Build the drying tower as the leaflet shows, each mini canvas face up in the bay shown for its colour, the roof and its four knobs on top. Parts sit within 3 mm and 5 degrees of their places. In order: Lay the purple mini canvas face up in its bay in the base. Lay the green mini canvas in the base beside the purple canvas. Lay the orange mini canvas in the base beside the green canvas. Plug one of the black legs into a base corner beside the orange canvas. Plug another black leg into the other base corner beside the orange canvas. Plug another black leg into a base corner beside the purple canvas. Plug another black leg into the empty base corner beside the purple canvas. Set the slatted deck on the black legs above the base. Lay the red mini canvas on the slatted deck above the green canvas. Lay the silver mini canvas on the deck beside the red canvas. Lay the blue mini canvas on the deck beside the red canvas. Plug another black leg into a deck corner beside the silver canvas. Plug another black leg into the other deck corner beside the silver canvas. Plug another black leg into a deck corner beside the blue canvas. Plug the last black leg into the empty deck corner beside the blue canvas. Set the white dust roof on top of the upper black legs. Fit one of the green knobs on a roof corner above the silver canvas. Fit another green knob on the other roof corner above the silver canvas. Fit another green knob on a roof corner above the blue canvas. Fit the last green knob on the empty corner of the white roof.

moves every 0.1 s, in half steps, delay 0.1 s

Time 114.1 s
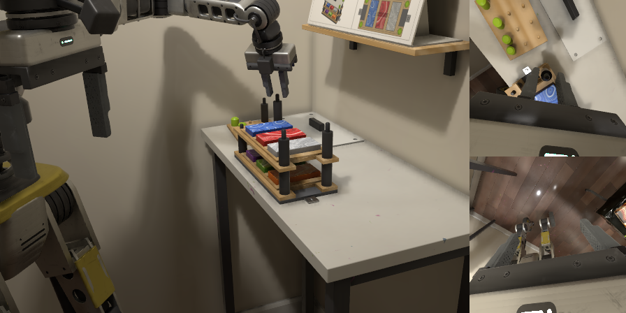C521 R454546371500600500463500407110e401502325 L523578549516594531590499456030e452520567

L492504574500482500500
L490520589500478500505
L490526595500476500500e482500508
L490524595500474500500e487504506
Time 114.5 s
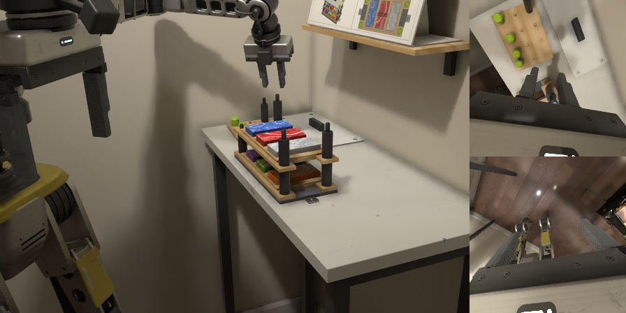C521 R454546372500600500463500407110e401502325 L522577564512594533595499468035e447518569

L490524595500474500500e494502502
L490524595500474500500e503502501
L489524593500474500500
L491524591500476500500
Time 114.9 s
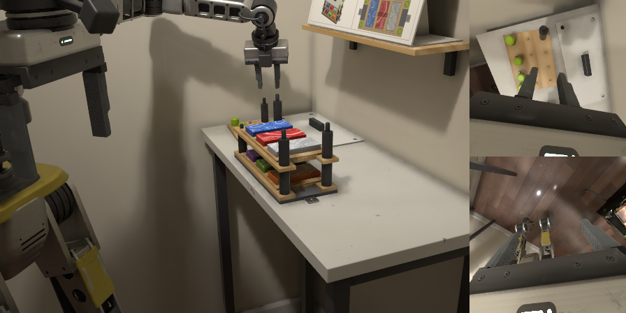C521 R454546372500600500463500407110e401502325 L519583586504594534599500488035e446519570

L491528586502480499500
L494530575502482499500
L496530547500488500500
L498526520
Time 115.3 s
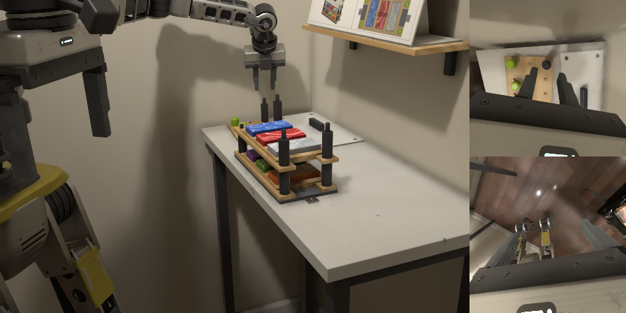C521 R454546372500600500463500407110e401502325 L518589605499594534600500504035e450520568

L499514504
hold
L500500500
hold
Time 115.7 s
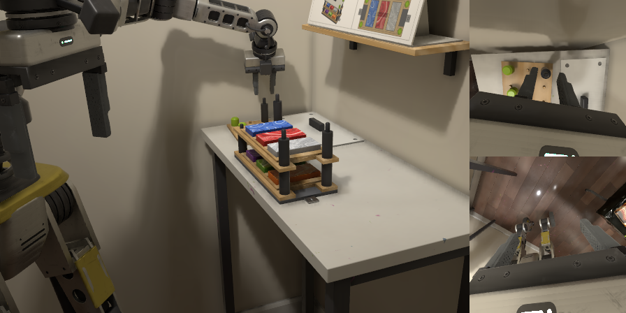C521 R454546371500600500463500407110e401502325 L517593607498594534600500506035e452521567

L500502500
L500508500
L500520500500498500500
L500536500
L500546500
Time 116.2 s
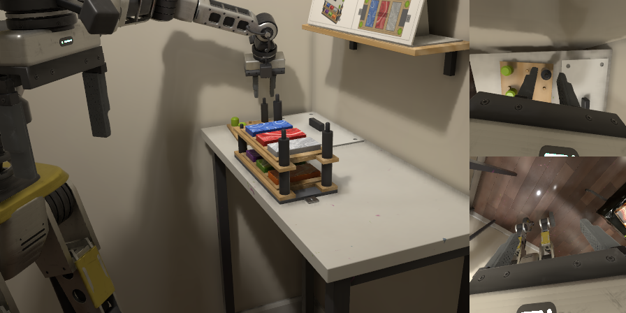C521 R454546371500600500463500407110e401502325 L517596607498594534600500507035e453521567

L500546500
L500538500
L502526499
L500514500
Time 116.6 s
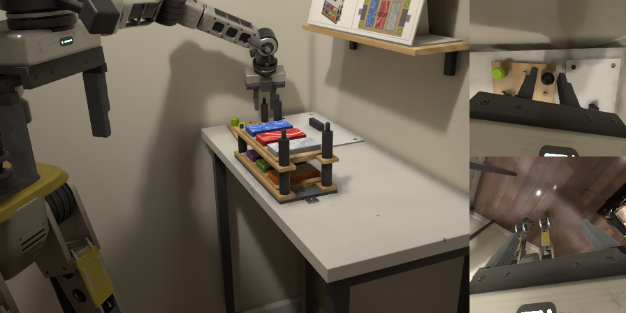C521 R454546372500600500463500407110e401502325 L517605607498594534600500507035e457523565

hold
L500502500
L500500500500500500477
hold
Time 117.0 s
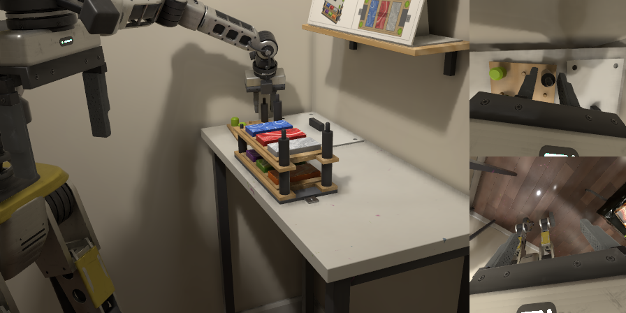C521 R454546372500600500463500407110e401502325 L517607607498594534600500507035e457524565

hold
hold
L500496500
L500484500
L499470496500502500500
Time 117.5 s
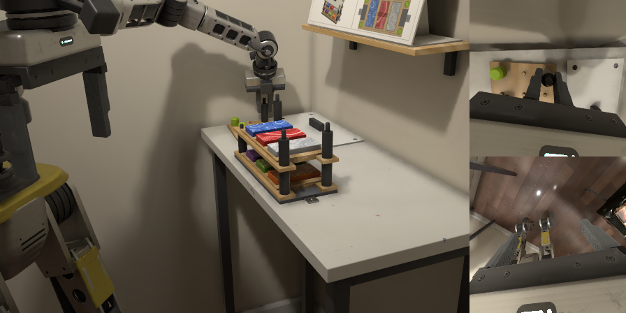C521 R454546372500600500463500407110e401502325 L517606607498594534600500507020e457524565

L494462473500508500500
L488460447500512500500
L481464426500516500500
L478470415500518500500e447486519
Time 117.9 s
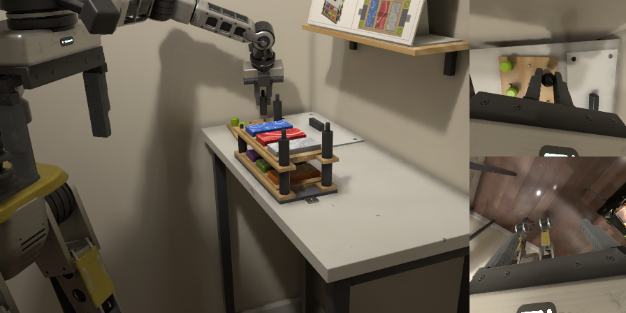C521 R454546372500600500463500407110e401502325 L516599601500594535600500502020e450520568

L476474411501520502500
L478474408499522503500
L478474408498522501500
L476476409498522501500
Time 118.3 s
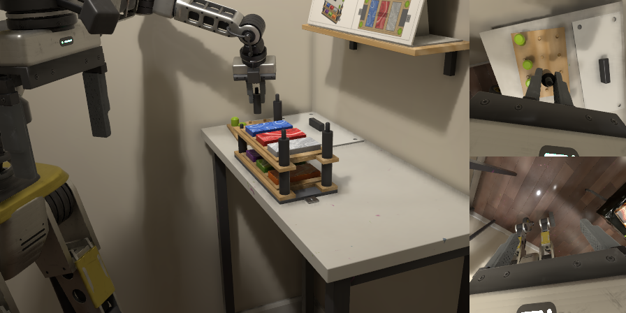C521 R454546372500600500463500407110e401502325 L511592582505594535599500486020e440517571

L476476409499522503500
L478474408501522502500e489502504
L477476407500520500500
L478476408498520501500
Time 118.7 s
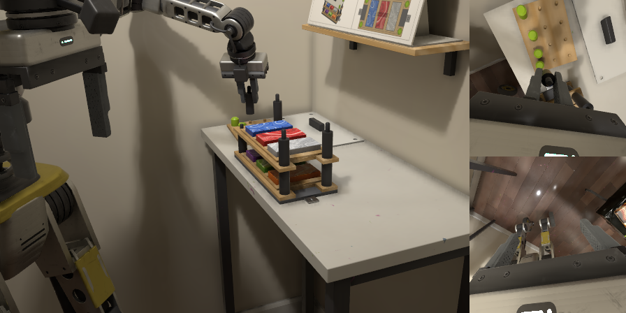C521 R454546372500600500463500407110e401501325 L505586561511594533595500469020e436516572

L479484419499518503500
L482492430501512502500
L488506455500506500500
L494516481498504501500
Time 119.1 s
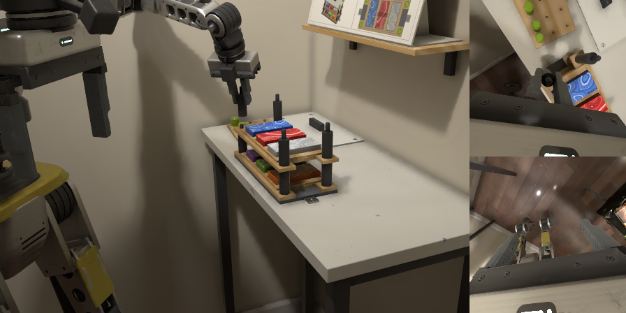C521 R454546371500600500463500407110e401501325 L501582543515594532590500457020e438516571

L498514494
hold
hold
hold
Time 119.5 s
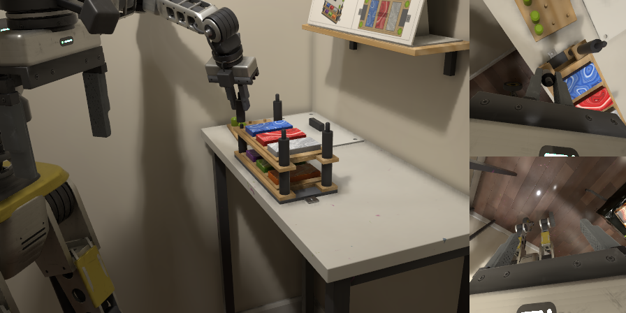C521 R454546372500600500463500407110e401501325 L500584541516594531590500456020e439516571

L500502500
L502506499
L502510499
L503510501
L500510500
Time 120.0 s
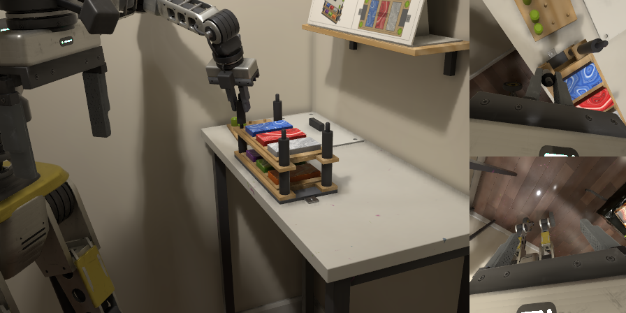C521 R454546371500600500463500407110e401501325 L500585541515594531590500456020e440516571

L500512500
L500512500
L500510500
L500508500
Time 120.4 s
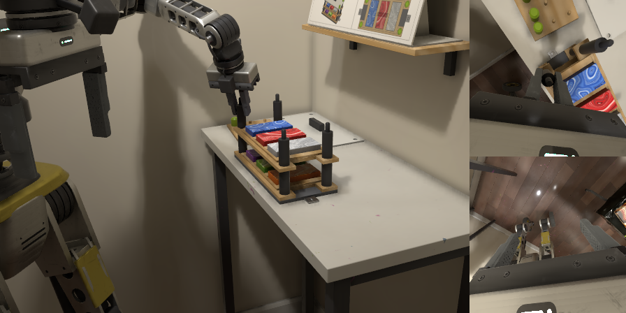C521 R454546372500600500463500407110e401501325 L500588541515594531590500456020e441516571

hold
hold
L500500500500500500510
hold
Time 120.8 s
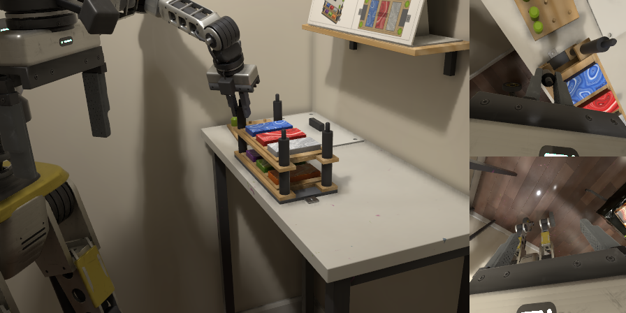C521 R454546371500600500463500407110e401501325 L500589541516594531590500456020e441516571

L500496500
L500492500
L500480500
L500466500
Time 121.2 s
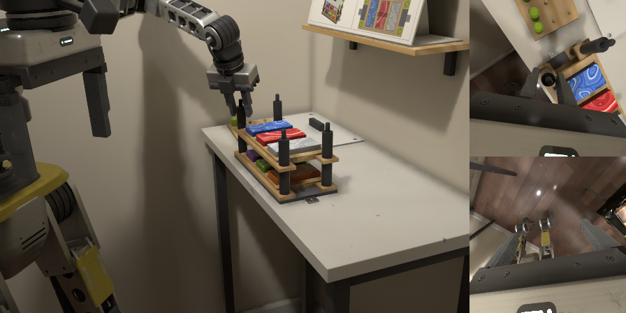C521 R454546372500600500463500407110e401501325 L500588541516594531590500456030e441516571

L501448502e488506502
L506436505502502499500
L526442521503508497500
L547456542503516497500
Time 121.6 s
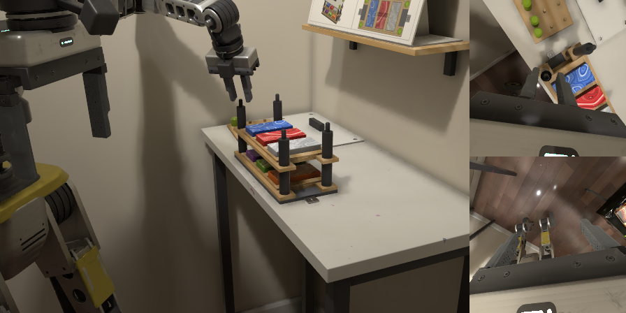C521 R454546372500600500463500407110e401502325 L501577541516594531589499455030e438517571

L562468558505520494500
L573474565506524494517
L576484569508526491500
L575496567508528491535
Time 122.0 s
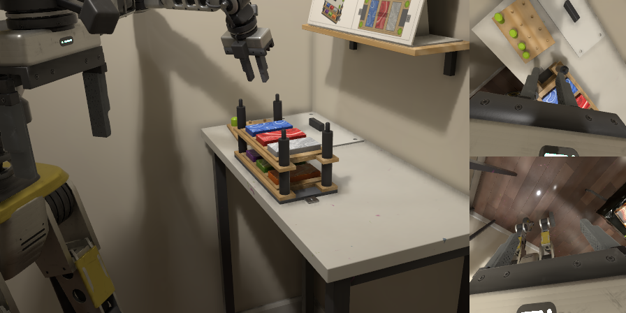C521 R454546372500600500463500407110e401502325 L514569553524592531582498442030e438516571

L575512565510530491500
L575526565509530489540
L570540562507530489533
L566550557508530491500
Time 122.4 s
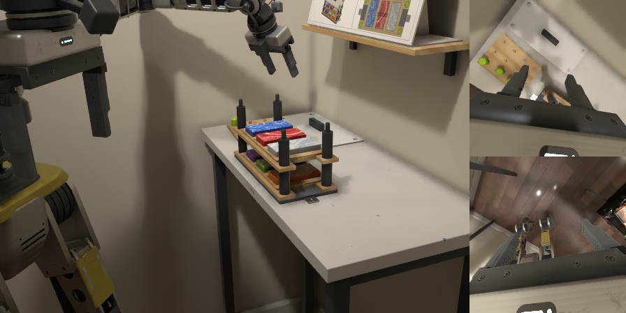C521 R454546371500600500463500407110e401502325 L531571568537588530567497426070e441517571

L563558554510528491500
L559564549508528491500
L554570544508528491500
L549576541508526491500
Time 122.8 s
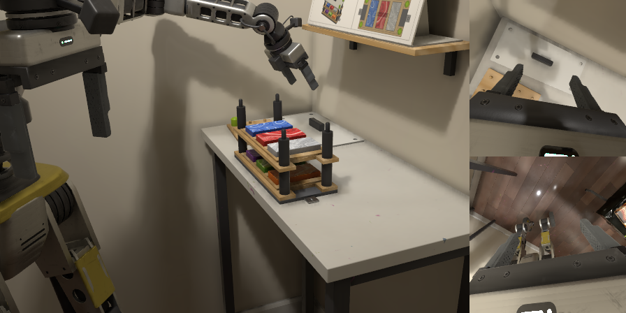C521 R454546371500600500463500407110e400502325 L545583580548584525549498413084e448519569

L539580532506522492500
L527576521505516494500
L514560512503510497500
L506540505
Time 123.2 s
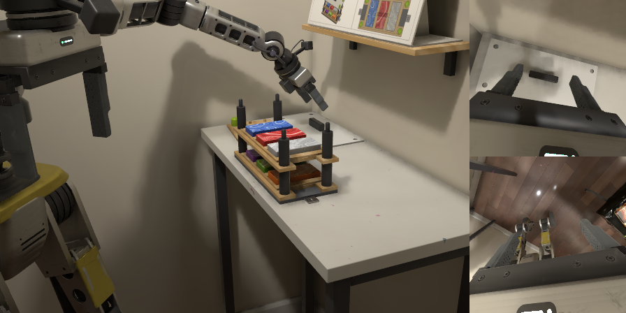C521 R454546372500600500463500407110e400502325 L554600587556580520534500406084e459524564

L500520500
hold
hold
hold
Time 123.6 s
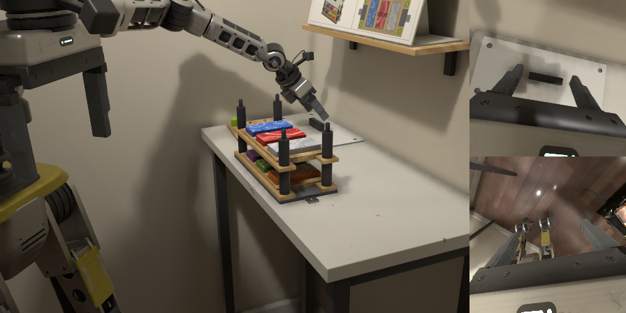C521 R454546372500600500463500407110e401502325 L554605588557580520532500405084e461527563

L500508500499500498500
L500518500
L500530500
L500534500
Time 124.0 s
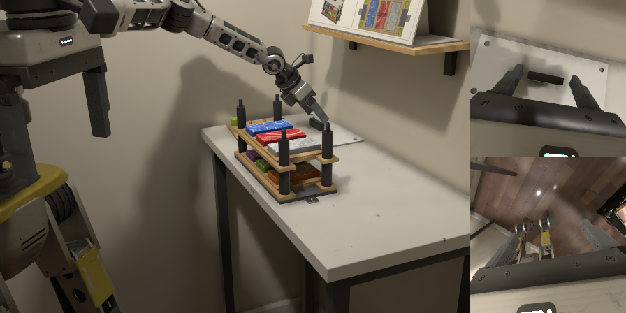C521 R454546372500600500463500407110e401502325 L554608588558579519532500405084e462527562

L500526500
L498516501
hold
L500502500
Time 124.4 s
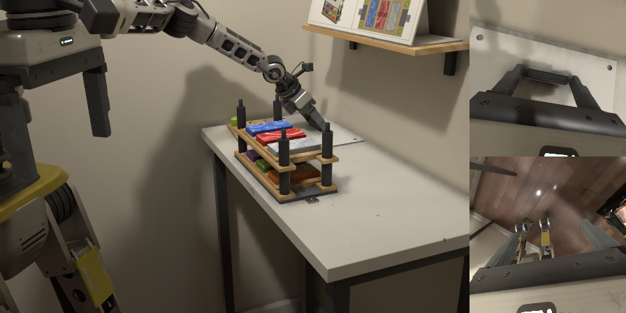C521 R454546372500600500463500407110e401502325 L554613587558579519532500405084e464530561

hold
L500500500500500500476
hold
hold
hold
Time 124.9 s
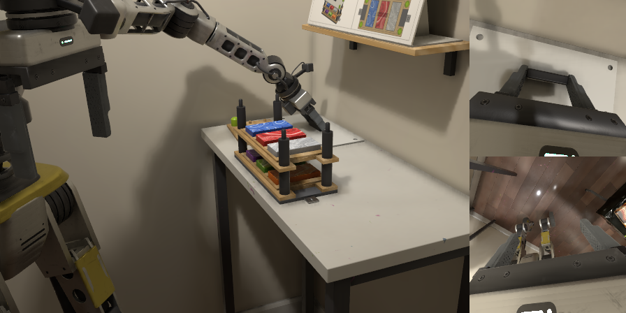C521 R454546372500600500463500407110e401502325 L554613587558579519532500405069e464530561

L500490500
L500472500
L498446492
L491420478
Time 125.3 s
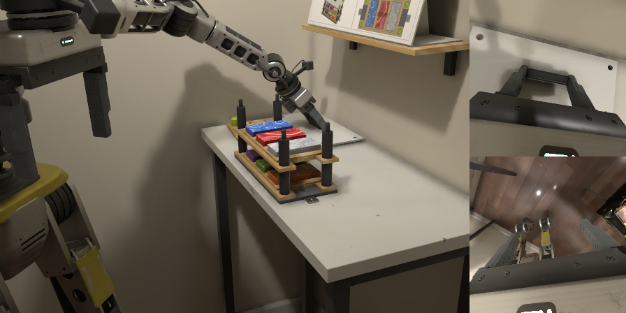C521 R454546372500600500463500407110e401502325 L554610588558579519532500405069e463529561

L484410463
L479412452
L478418442e450478522
L475424434498500501500e457488518
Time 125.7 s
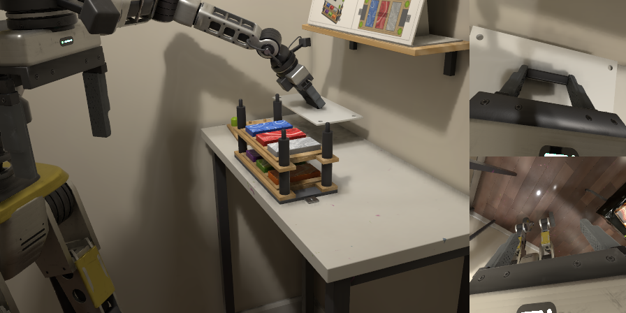C521 R454546372500600500463500407110e401502325 L551592580558579520532500405069e453521567

L472428431e462490514
L472428431e468492510
L469434428
L468440424
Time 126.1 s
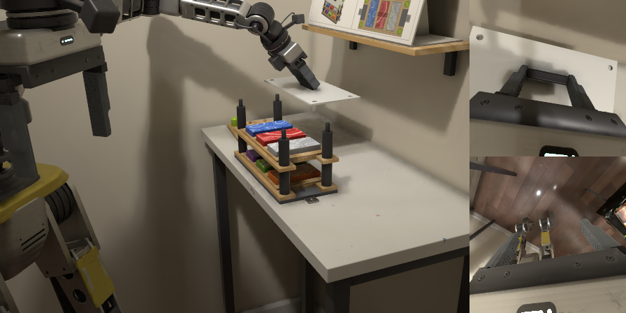C521 R454546372500600500463500407110e401502325 L545576566558579520532500405069e444518570

L468450418
L466460412
L463476407
L461492403
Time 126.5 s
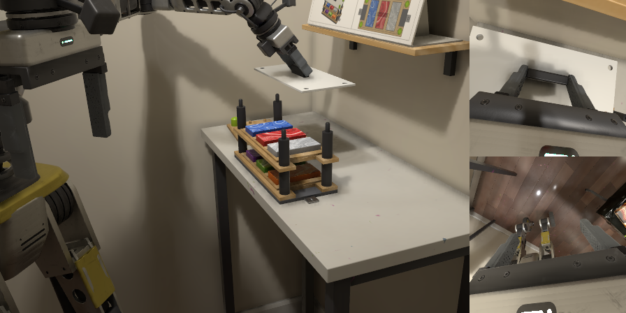C521 R454546372500600500463500407110e401502325 L537565548558579520533500405069e442518571

L461506403
L460516406
L462524411
L466528416
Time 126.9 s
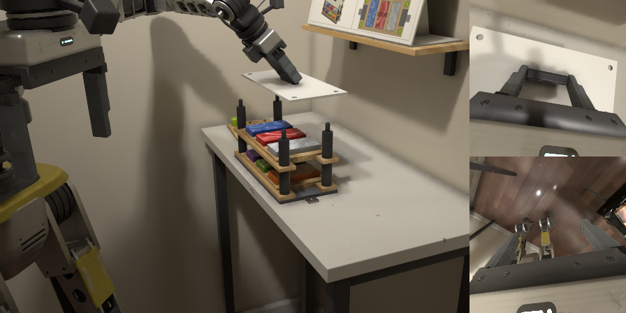C521 R454546372500600500463500407110e401502325 L528565527558579520532500405069e447518569

L474530437
L485528467
L494522487
hold
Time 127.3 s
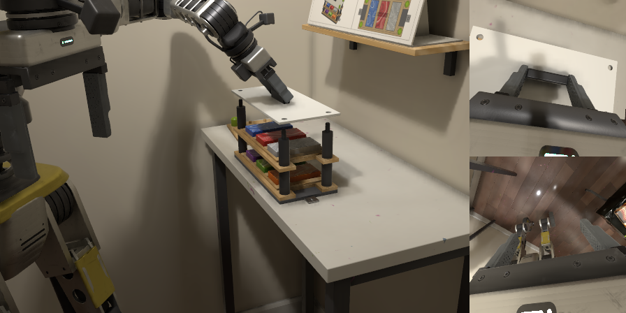C521 R454546371500600500463500407110e401502325 L523572514557579519532500405069e456521566

hold
hold
L500500500
L500506500502500499500
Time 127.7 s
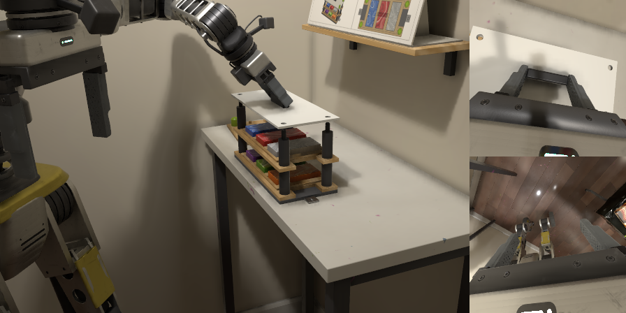C521 R454546372500600500463500407110e401502325 L523573513557580519532500405069e456521566

L500510500
L500510500
L500508500
L500508500
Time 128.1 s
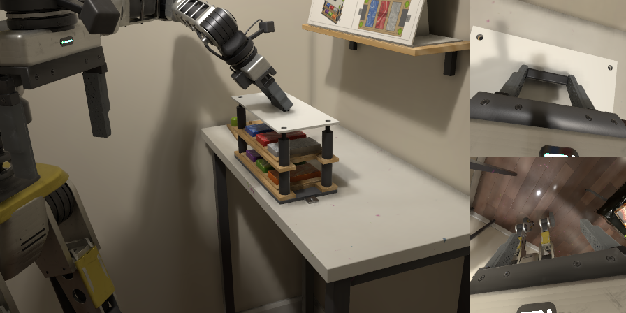C521 R454546372500600500463500407110e401502325 L523575513558579520532500405069e457521565

L500508500
L500510500
L498510501
L498508501
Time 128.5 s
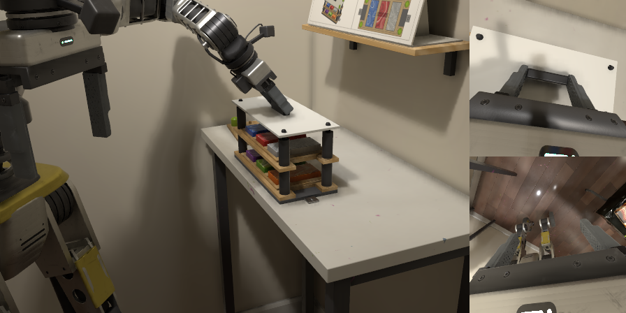C521 R454546372500600500463500407110e401502325 L523577514558579520532500405069e457522565

L500508500
L500508500
L500506500
hold
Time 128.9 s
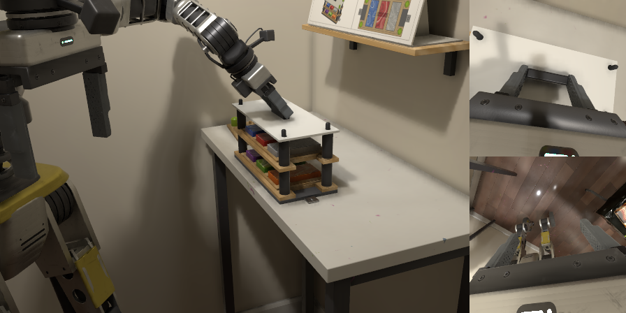C521 R454546372500600500463500407110e401502325 L523579514558579520532500405069e457522565

L498502501
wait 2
L500500500500500500510
L500498500500500500508
L500496500
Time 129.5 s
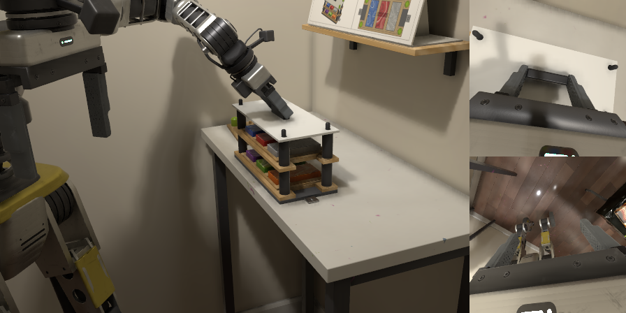C521 R454546371500600500463500407110e401502325 L523579514558579520532500405071e457522565

L500492500
L500480500
L499468504500498500500
L494460523497494503500
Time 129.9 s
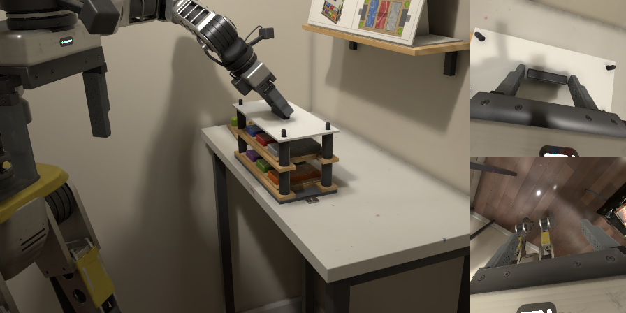C521 R454546372500600500463500407110e401502325 L523577514558579519532500405077e457522565

L486456544492488509500
Re500500500 L478462570490480514500e438488523
L472474591486476517500
L471486595484474517500
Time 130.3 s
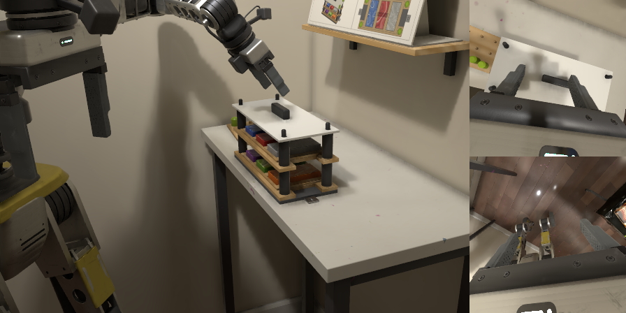C521 R454546371500600500463500407110e401502325 L520568523551583521541498409077e448519569

L470496593484472517476
L472512586484472517500
L473528582485474519470
L474540577485474519500e475498501
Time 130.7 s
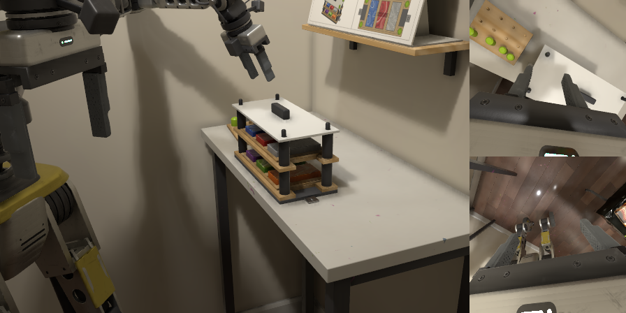C521 R454546371500600500463500407110e401502325 L513567544535592519559493420053e433517572

L476548572484472517500e480502502
L477556568484472517500e490502501
L477564566484474517500e498500501
L478572563484474517500e508502500
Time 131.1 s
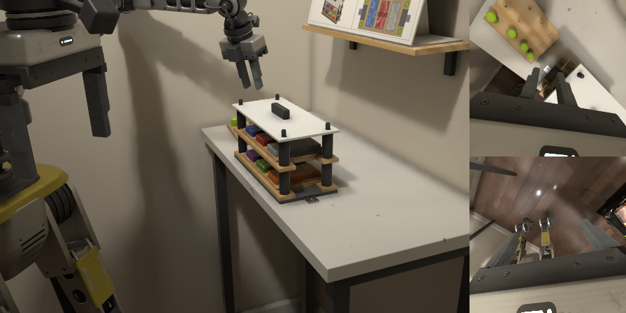C521 R454546371500600500463500407110e401502325 L508578560518598512576494435030e429516573

L481578558484474517500e523506499
L483582545488478516500e529506497
L487580533492482513500e532506496
L491562519494488508500
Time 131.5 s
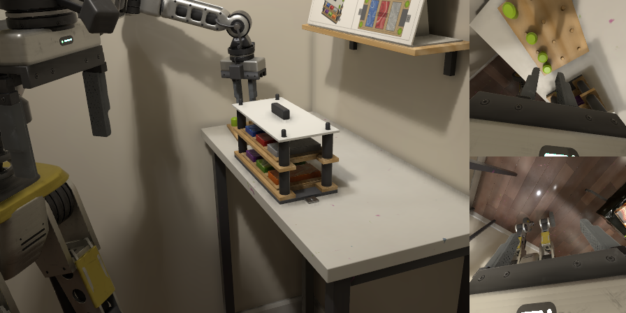C521 R454546372500600500463500407110e401502325 L503595573503600503587498451030e433517572

L498538507
L498518501
hold
L500500500
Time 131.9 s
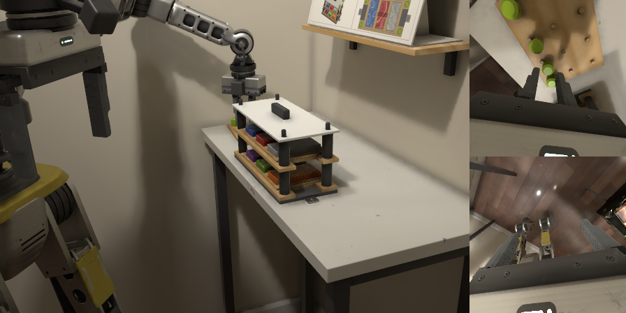C521 R454546372500600500463500407110e401502325 L502605575500600500590500456030e438519572

hold
L500502500
L500508500
L502516499
L502526499
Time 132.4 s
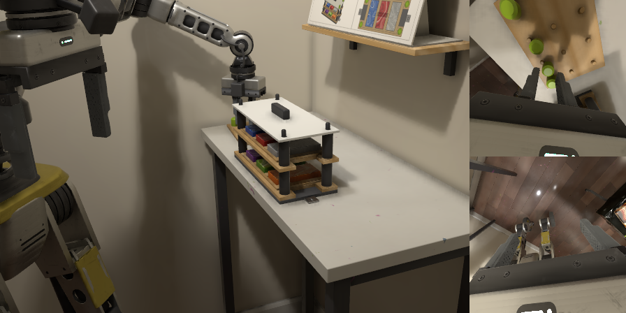C521 R454546371500600500463500407110e401502325 L502606575500600500590500455030e438519572

L502530499
L500522500
L500514500
hold
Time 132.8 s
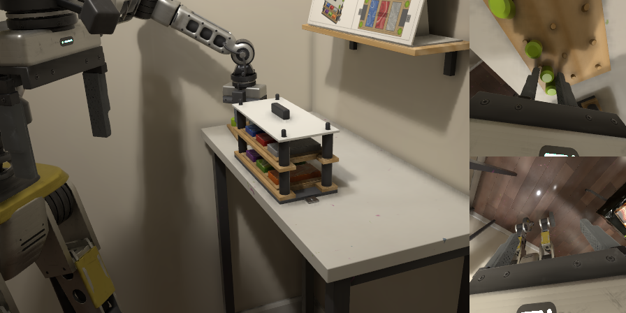C521 R454546372500600500463500407110e401502325 L503612575500600500590500455030e441519571

hold
hold
L500500500499500498485
hold
L500500500500500500500
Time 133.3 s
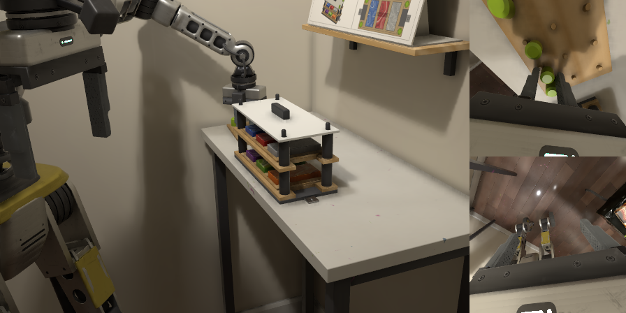C521 R454546372500600500463500407110e401502325 L503612575500600500590500455025e441519571

hold
L500488500
L500468500
L504442492500504500490
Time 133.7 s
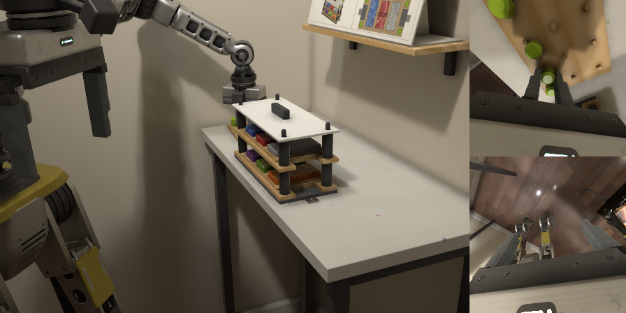C521 R454546372500600500463500407110e401502325 L503611575500600500589500455023e441519571

L511418476500508500500
L519408459501510502500e482500503
L525412446501512502500
L530420436500514500500
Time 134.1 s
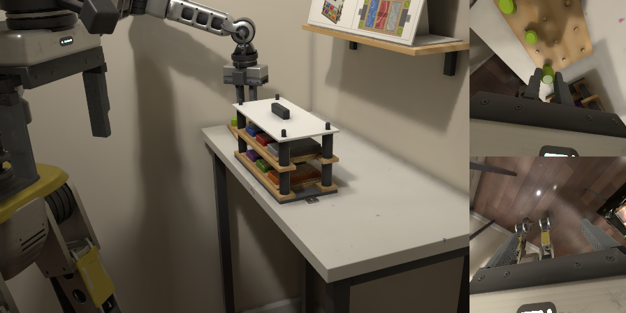C521 R454546371500600500463500407110e401502325 L505595570500600500587500451023e436518572

L532424429498514501500
L534426429498514501500
L534428427500514500500
L535430424500514500500
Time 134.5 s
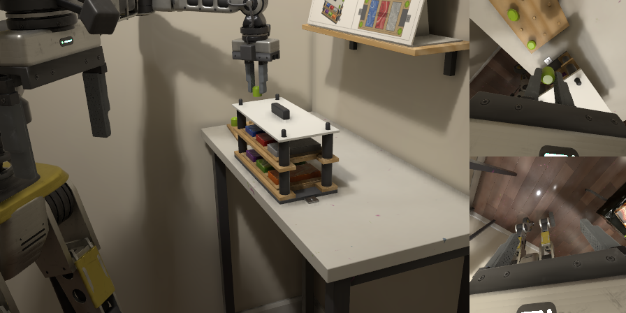C521 R454546372500600500463500407110e401502325 L512577555501600500582499442023e441518571

L537432424501514502500
L538440421501516502500
L540454414500516500500
L542470407500514500500
